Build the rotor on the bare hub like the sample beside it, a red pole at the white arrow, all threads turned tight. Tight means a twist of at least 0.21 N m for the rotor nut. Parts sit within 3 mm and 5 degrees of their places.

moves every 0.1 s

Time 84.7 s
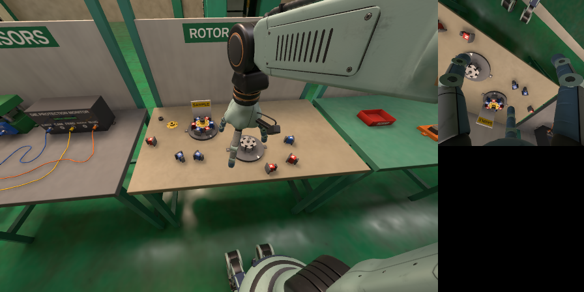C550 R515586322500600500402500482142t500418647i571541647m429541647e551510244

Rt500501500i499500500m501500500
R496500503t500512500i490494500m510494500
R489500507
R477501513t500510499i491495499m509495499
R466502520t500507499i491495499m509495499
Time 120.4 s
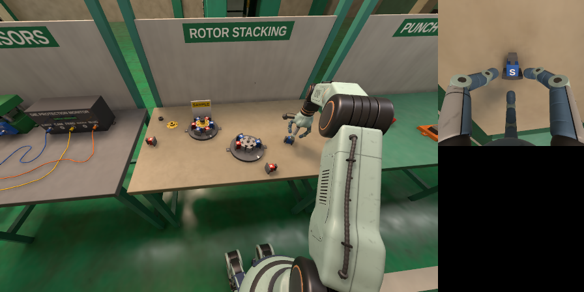C550 R604647390500600500564500577049t500467646i528517646m472516647e575556313

R501515502500501500500t500504500i497497500m504498500
R500513501t500504500i497498500m504498500
R500511500t500504500i497498500m504498500
R500508500t500504500i496498500m504498500
R500504500t500504500m504498500
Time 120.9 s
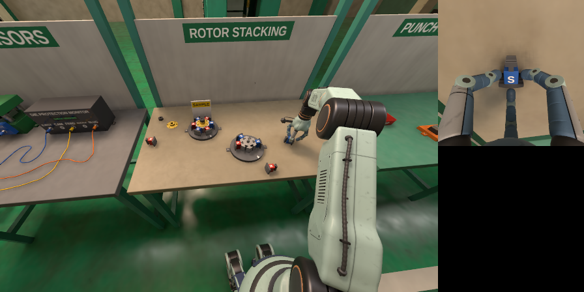C550 R604653391500600500565500576037t500473646i524514646m478513647e576559315

Rt500504500i497498500m504498500
Rt500504500i497498500m504497500
R500500500t500504500i497498500m504497500
Rt500504500i496498500m504497500
Rt500504500m504498500
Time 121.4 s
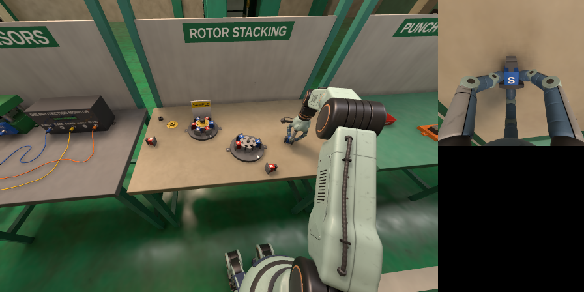C550 R604654391500600500565500576026t500479646i520512646m483509647e576559315

Rt500499500i501500500m505498500
Ri501500500m505498500
Rt500501500i500499500m501500500
Rt500507498i492495497m507496496
Rt500512495i485492493m512493492
Rt500510496i487492494m511493493
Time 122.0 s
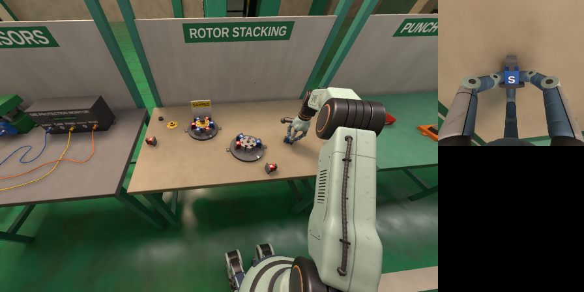C550 R604654391500600500565500576020t500481646i518511646m488507645e576560315

Rt500511496i486491493m513493493
Rt500512495i484489492m514492492
Rt500512494m515492491
R500498500t500513494i484489491
R500492500m515491491
R500483500500501500500i483488490m515491490
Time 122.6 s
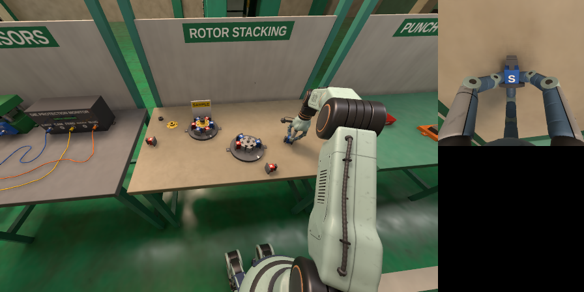C550 R604653391500600500565500576019t500482646i518511646m489506645e576559314

R497470499500506500500t500515493i482487489m515491491
R493460497500512500500t500517491i479485487m517491489
R483456494500518500500t500518491i478485486m518490488
R473460490500522501500
R464468487500526501500i479484486
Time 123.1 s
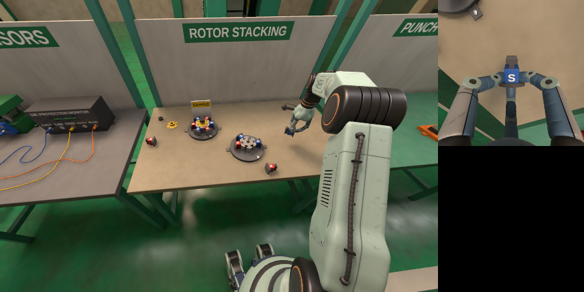C550 R597633388499600500582500557018t500482646i517511646m490506644e570547308

R460476486500528501500
R459483486501528501500
R458487485501530501500
R459491484500530501500m517491489
R458493485500531501500
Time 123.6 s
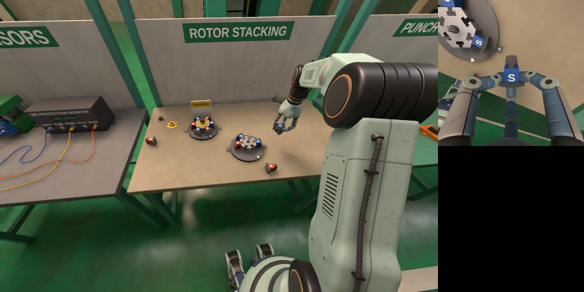C550 R574624380499600502600501506018t500482646i518511646m490506644e559534298

R457495485501531501500
R457497485501530501500
R456499484501531501500
R457501484501530501500t500518490i479483485
R456504484501528501500
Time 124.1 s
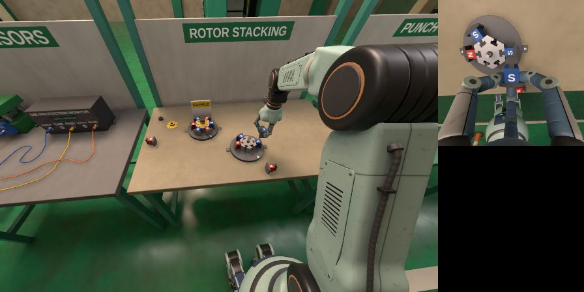C550 R551624372500600504587502450018t500482646i518511646m490506644e550526289

R455508484501527501500
R460516486501523500500m516491490
R467523488500520500500
R480524493500514501500
R492520497500508501500
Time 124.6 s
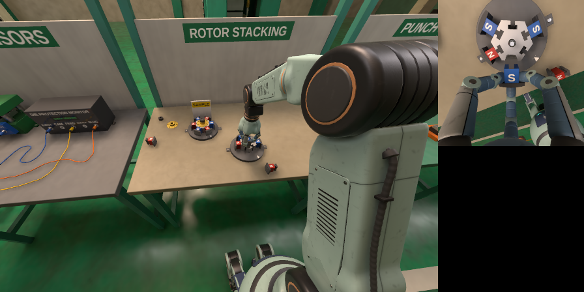C550 R532633365502600505560503420018t500482646i518511646m490506644e543526288

R498512499
R500505500501501500500
hold
hold
Ri479482485m515492491
hold
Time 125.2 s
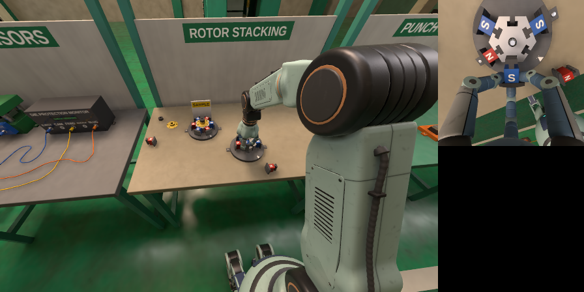C550 R531637365501600505558503418018t500482646i518511646m490506645e542527289

hold
R500502497502501499500
R499506494504501498500
R499505495
R499504498501500499500
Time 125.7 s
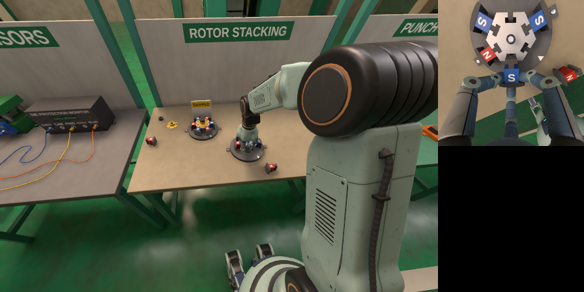C550 R531639363503600509557505418018t500482646i518511646m490506645e542526288

R500504501
R500504500i479481484
R500503500
R500503500
R500502500
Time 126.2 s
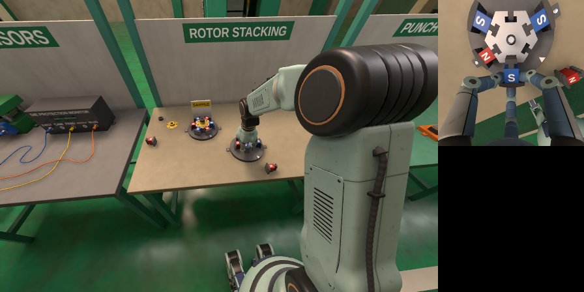C550 R531642363504600509557505418018t500482646i518510646m490506644e541527289

Rt500519490m514492492
hold
hold
R500503500
R500507500
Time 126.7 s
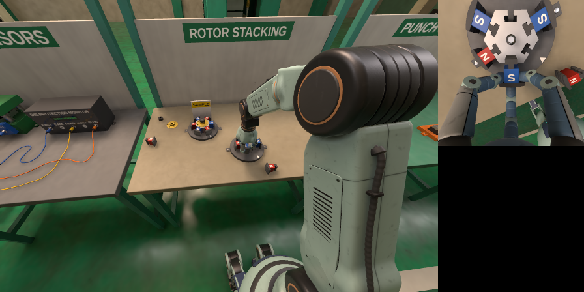C550 R531643363504600509557505418018t500482646i518510646m490506645e541527290

R500510500
R500512500
R500512500
R500511500i479481484m513493493
R500508500
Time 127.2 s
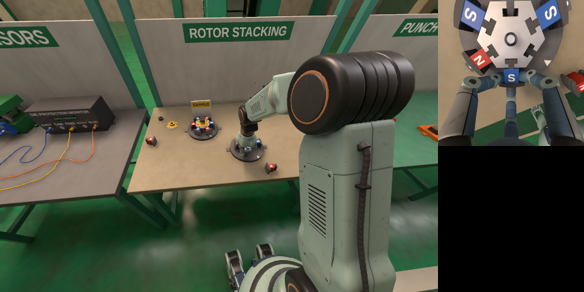C550 R531649363504600509557505418018t500482646i518510646m490506645e541530293

R500504500
R500502500
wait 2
Rt500510495i488490493m507496496
R500500500t500499500i499500500m501500500
Rt500498500i502501500m498501500
R500499500t500496500i503502500m496502500
R500494500t500490500i509505500m486508500
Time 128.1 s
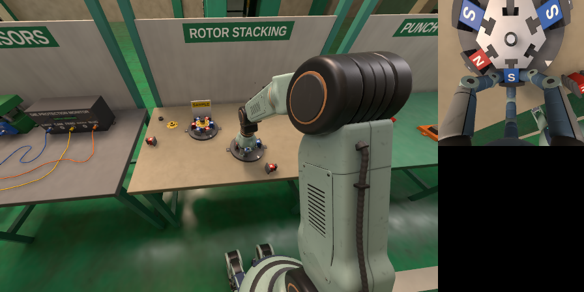C550 R531649363504600509557505418025t500478646i521512646m487508645e541530293

R500486500t500482500i516509500m480511501
R500475500499500500500t500488500i510506500m484509501
R500464500498500501500i504502500
R500455500497500501500
R500450501495500502500
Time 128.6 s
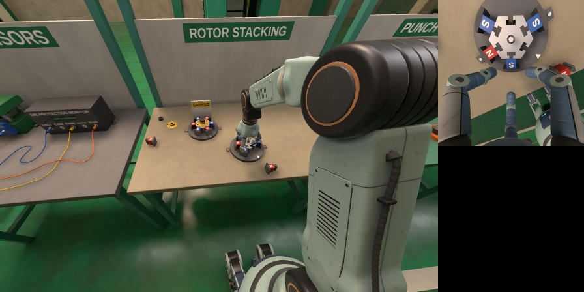C550 R531631363502600506557503418056t500464646i531518646m470518646e542525287

R500453501495500502500
R501461501496500502500
R501471500497500501500
R500482500
R500493500
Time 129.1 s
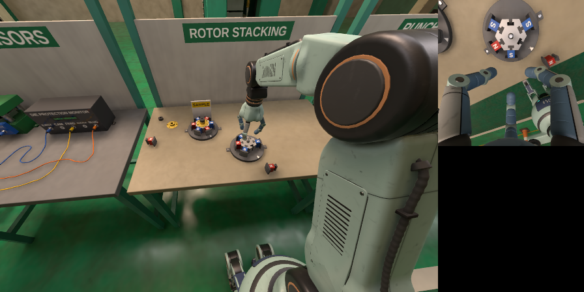C550 R531615363500600500557500418056t500464646i531518646m469518646e544522282

R500498500
hold
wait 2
B502503500
B504507499
B507512498
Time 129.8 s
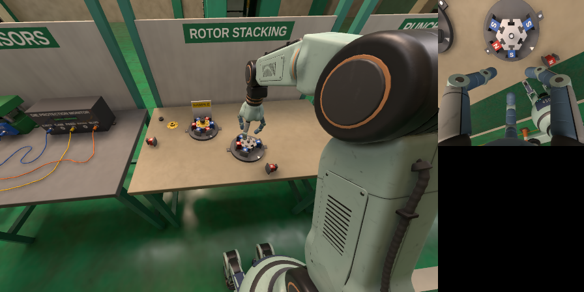C550 R531614363500600500557500418056t500464646i531518646m469518646e543522282

B511517498
B514521498
B516525497
B518528497
B520532496
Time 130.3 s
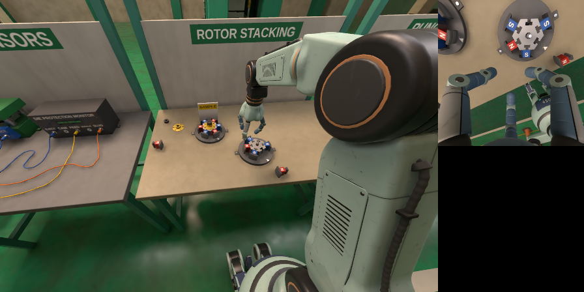C550 R531614363500600500557500418056t500464646i531518646m469518646e543522282

B521534496
B522535496
B523536496
B523537496
B522536496
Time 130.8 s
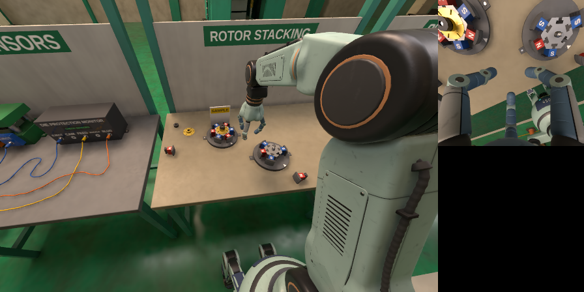C550 R531614363500600500557500418056t500464646i531518646m469518646e544522282

B522535496
B521534496
B520531496
B518527496
B515524497
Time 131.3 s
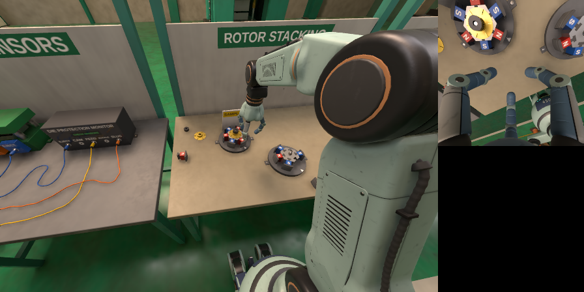C550 R531614363500600500557500418056t500464646i531518646m469518646e544522282

B512520498
B510516498
B507512499
B504507499
hold
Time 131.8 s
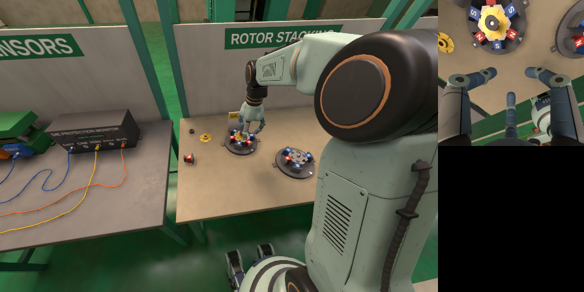C550 R531614363500600500557500418056t500464646i531518646m469518646e544522282

hold
B501501500
hold
B502503500
B503504500
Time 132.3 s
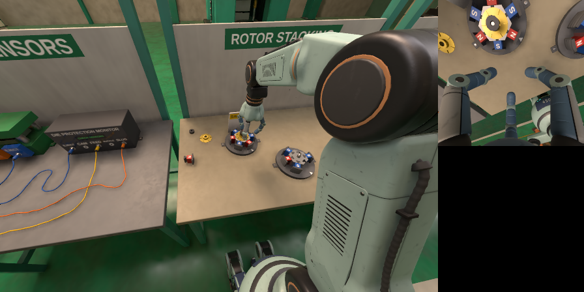C550 R531614363500600500557500418056t500464646i531518646m469518646e544522282

B503505499
B503505499
B504506499
B504507500
B504507500
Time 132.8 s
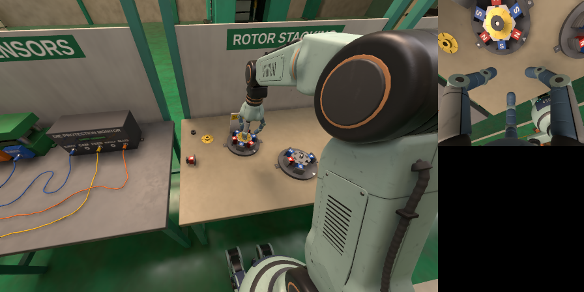C550 R531614363500600500557500418056t500464646i531518646m469518646e544522282

B505507499
B505508499
B505508499
B505508499
B505509499
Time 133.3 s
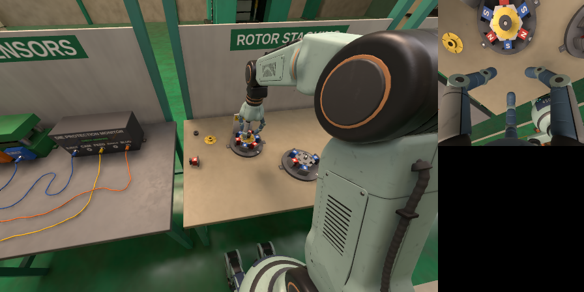C550 R531614363500600500557500418056t500464646i531518646m469518646e544522282

B506509499
B506509499
B506509499
B505509499
B505509499
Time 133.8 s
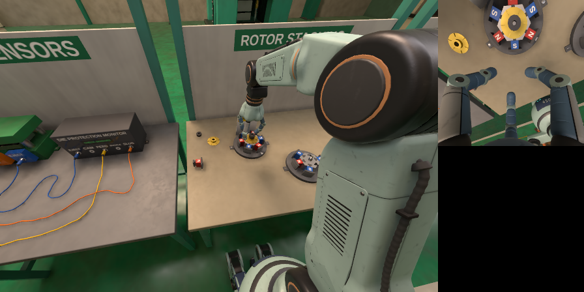C550 R531614363500600500557500418056t500464646i531518646m469518646e544522282

B506509499
B506508499
B505508499
B505508499
B505508499
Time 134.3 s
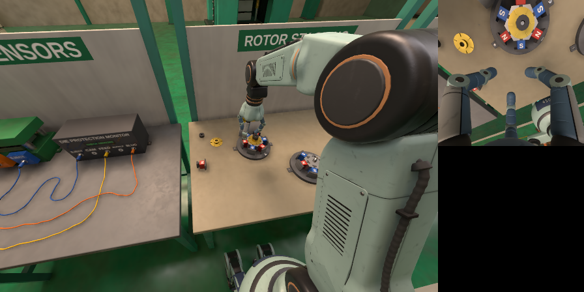C550 R531614363500600500557500418056t500464646i531518646m469518646e544522282

B504507499
B504506499
B503506499
B503505499
B503504500
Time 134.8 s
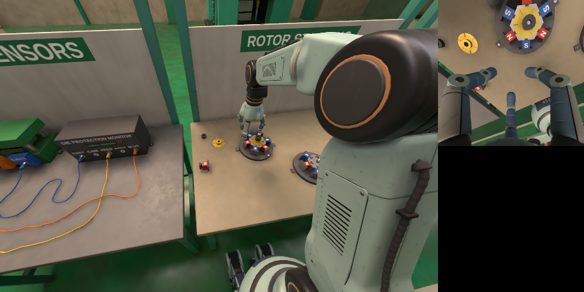C550 R531614363500600500557500418056t500464646i531518646m469518646e544522282

B503504500
B502503500
B501502499
B501502500
hold
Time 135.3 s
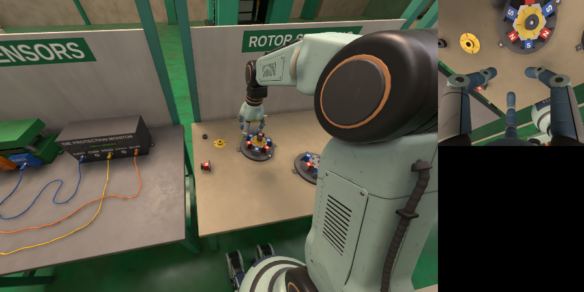C550 R531614363500600500557500418056t500464646i531518646m469518646e544522282

hold
hold
hold
hold
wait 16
R500501500
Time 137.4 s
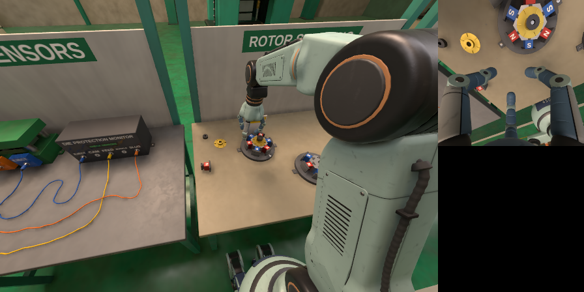C550 R531614363500600500557500418056t500464646i531518646m469518646e544522282

Re500495502
R500501500e499490504
Re499486506
R500502500e499484507
Re499482508
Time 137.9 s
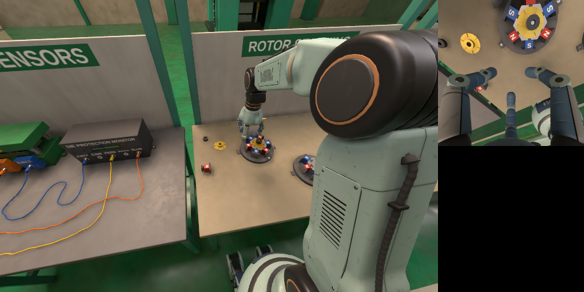C550 R531621364500600500557500418056t500464646i531518646m469518646e543523285

Re499482509
R500501500e499483508
R500500500e499486507
Re499490505
R500499500
